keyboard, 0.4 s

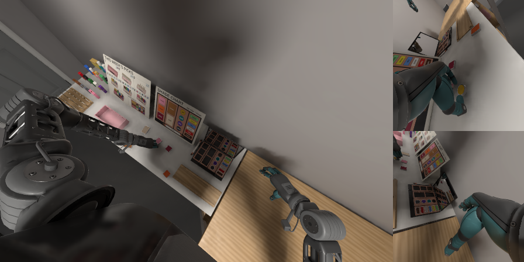R 317 633 -10, -1 100 1, -18 -1 98, 96, tips 15 -12 123, 21 106 124, 4 106 125, -13 107 122. L -308 886 242, 7 96 26, -97 0 24, 19, tips 17 -23 107, 17 -71 108, 6 -44 74, -10 -40 66. Base. Head 35 69. Camera 897, 0 93 36, 100 0 0

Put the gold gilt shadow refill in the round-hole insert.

L> d1 f9 s1 x1
